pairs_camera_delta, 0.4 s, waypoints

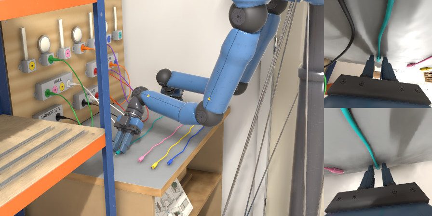R 75 -34 2196, 29 45 84, -92 -10 37, 24. L -157 148 1669, -35 87 -35, 86 15 -48, 24. Base. Camera 690, -2 -95 -32

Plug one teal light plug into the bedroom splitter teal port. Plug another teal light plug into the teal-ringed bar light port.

R: position x=+0 y=+0 z=+0 grip=-23 | L: position x=+0 y=+0 z=+0 grip=-21 | base forward=+0 left=+0 turn_left=+0.0
